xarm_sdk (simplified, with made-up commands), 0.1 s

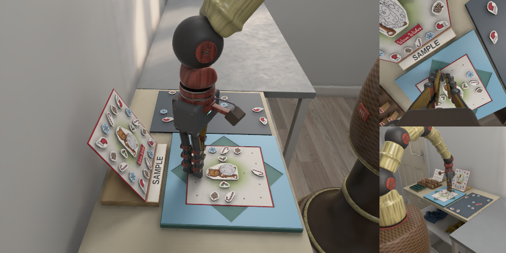R 674 273 39, -1 1 -100, -46 -89 0, 14. Camera 655 709 495, 6 -78 -63, -100 -8 0
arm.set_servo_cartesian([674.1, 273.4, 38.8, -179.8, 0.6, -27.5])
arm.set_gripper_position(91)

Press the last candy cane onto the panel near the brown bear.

arm.set_servo_cartesian([673.9, 272.5, 34.7, -179.5, 0.4, -27.5])
arm.set_gripper_position(188)
